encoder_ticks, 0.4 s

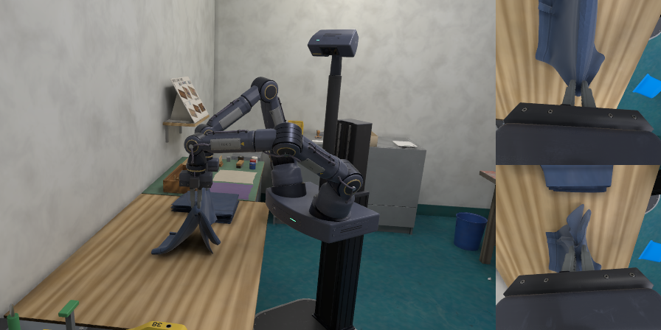R joints -44 39 -47 96 8 57 121, 476 -157 210, 0 0 -100, -85 52 0, 10. L joints -7 60 36 59 -48 82 -79, 582 16 211, 0 -1 -100, -85 52 -1, 11. Torso joints 553. Base. Camera 1057 1218 716, -48 -84 -26, -87 48 4
1542,2488,1512,3140,2144,2698,3420,10,1972,2730,2453,2721,1502,2986,1151,11,553,0,0,2048

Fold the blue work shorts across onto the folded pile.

1524,2455,1499,3087,2110,2764,3401,6,1953,2692,2453,2697,1520,3024,1180,5,553,0,0,2048
